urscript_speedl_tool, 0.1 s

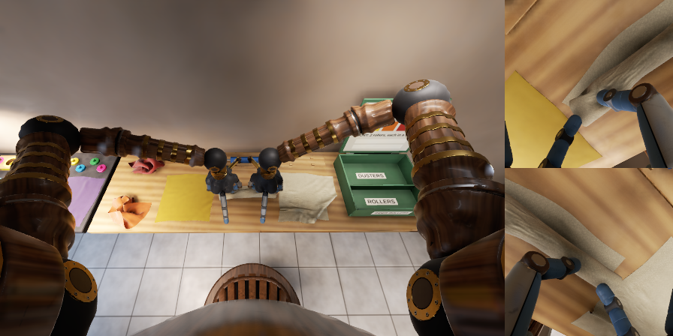R 59 819 419, -1 100 9, 99 2 -11, 40, tips 0 -29 179, 146 0 157, 0 30 179, -146 0 158. L -125 819 417, 1 100 9, 99 -2 10, 39, tips 0 29 178, 146 0 157, 0 -29 179, -146 0 157. Base. Head 0 56. Camera 872, 0 83 56, 100 0 0

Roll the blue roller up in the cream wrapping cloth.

speedl(in_tool([0.043, -0.003, 0.000, 0.00, 0.00, 0.00]), a=5) # right
rq_move(202) # right
set_thumb([0.000, 0.000, 0.000]) # right
set_index([0.000, 0.000, 0.000]) # right
set_middle([0.000, 0.000, 0.000]) # right
set_ring([0.000, 0.000, 0.000]) # right
speedl(in_tool([0.043, 0.005, 0.010, 0.00, 0.00, 0.00]), a=5) # left
rq_move(202) # left
set_thumb([0.000, 0.000, 0.000]) # left
set_index([0.000, 0.000, 0.000]) # left
set_middle([0.000, 0.000, 0.000]) # left
set_ring([0.000, 0.000, 0.000]) # left
set_base([0.000, 0.000, 0.00])
set_head([0.00, 0.00])
